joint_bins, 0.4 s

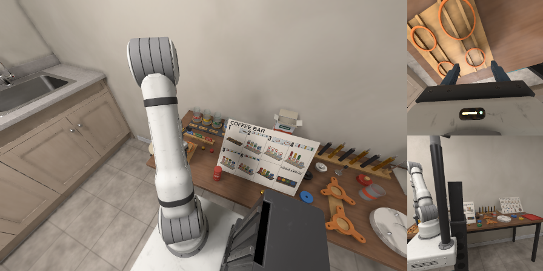R joints 55 28 132 0 20 49, 283 -315 74, 1 0 -100, -97 25 -1, 73. Torso joints 476. Base. Head -66 47. Camera -44 78 757, 28 -62 -73, -91 -41 0

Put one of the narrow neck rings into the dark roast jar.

129 148 127 128 109 127 170 128 128 128 128 128 128
